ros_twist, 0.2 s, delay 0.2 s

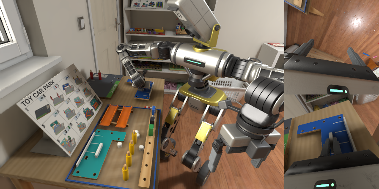R 110 -342 47, -69 -41 -59, -51 86 0, 11. L 531 347 241, 0 0 -100, -75 66 0, 110. Base. Camera 901 355 613, -64 -57 -51, -67 74 2

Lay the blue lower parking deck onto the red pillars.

right_twist: {linear: {x: 0.096, y: -0.071, z: 0.039}, angular: {x: 0.00, y: 0.00, z: -1.04}}
right_gripper: {position: 0.000}
left_twist: {linear: {x: 0.000, y: 0.000, z: 0.000}, angular: {x: 0.00, y: 0.00, z: 0.00}}
left_gripper: {position: 0.110}
cmd_vel: {linear: {x: 0.000, y: 0.000}, angular: {z: 0.00}}
